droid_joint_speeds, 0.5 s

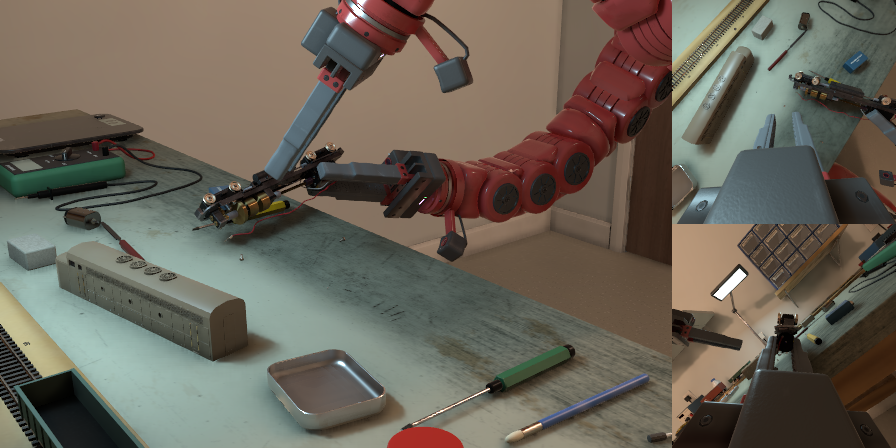R joints 2 -8 11 20 23 15 50, 491 -293 888, 97 -9 22, 11 -66 -74, 19. L joints -39 12 12 25 32 -33 -5, 606 -184 951, 37 -44 -82, -77 -64 0, 22. Torso joints 736. Camera 991 447 1140, -54 -78 -32, -82 58 -3

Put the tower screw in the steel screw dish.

[0.03, -0.02, -0.02, 0.05, 0.09, -0.07, 0.11, 1.00, 0.00, 0.00, 0.00, 0.00, 0.00, 0.00, 0.00, 0.73, 0.000]
